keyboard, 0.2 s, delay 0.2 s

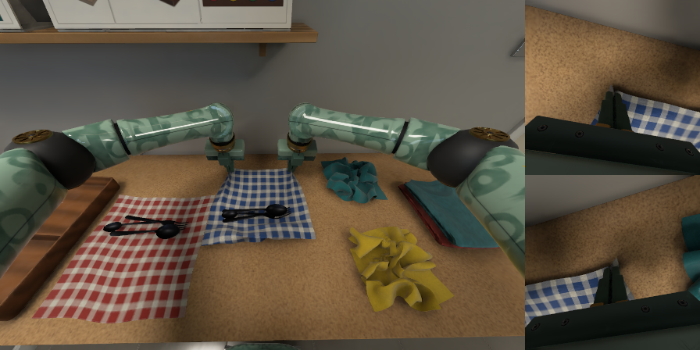R 100 418 441, -2 98 22, 100 2 -1, 2. L -111 418 440, -1 98 21, 100 1 1, 2. Base. Head 0 46. Camera 1266, 0 72 70, 100 0 0

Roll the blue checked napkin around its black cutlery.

B 6 0 0.0
